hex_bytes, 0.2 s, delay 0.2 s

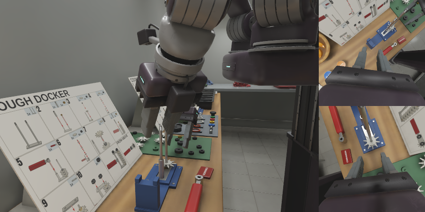R 52 256 667, -25 85 -47, -89 -1 46, 51. L -5 113 378, -23 84 49, 91 0 42, 32. Base. Camera 326, 0 19 98, 100 2 0

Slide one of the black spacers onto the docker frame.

6437726A38238077BCA82800800800800800800A87800800800
